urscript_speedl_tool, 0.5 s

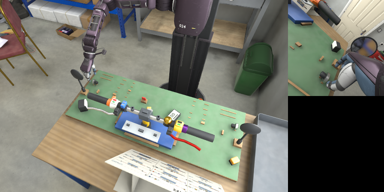R -342 799 741, 1 100 -1, -39 0 -92, 30, tips 13 10 104, 13 68 105, 5 37 62, -8 34 56, -18 33 50. Base. Camera 1725, -4 80 59, 100 5 0

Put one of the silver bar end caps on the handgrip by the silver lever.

speedl(in_tool([-0.001, -0.002, 0.067, 0.00, 0.00, 0.00]), a=5)
rq_move(161)
set_thumb([0.000, 0.000, 0.000])
set_index([0.000, 0.000, 0.000])
set_middle([0.000, 0.000, 0.000])
set_ring([0.000, 0.000, 0.000])
set_little([0.000, 0.000, 0.000])
set_base([0.000, 0.000, 0.000])
